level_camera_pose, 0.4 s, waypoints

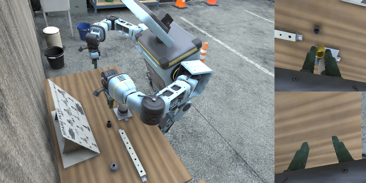R -251 788 1129, 0 100 1, -42 -1 91, 52. L -92 785 732, -1 100 -1, -43 0 90, 20. Base. Camera 954, 6 67 74, 100 -8 0
R437697532500600501458499591052 L477696433499600499457500590020 B500500500

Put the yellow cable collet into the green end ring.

L491684449499600499457500590017
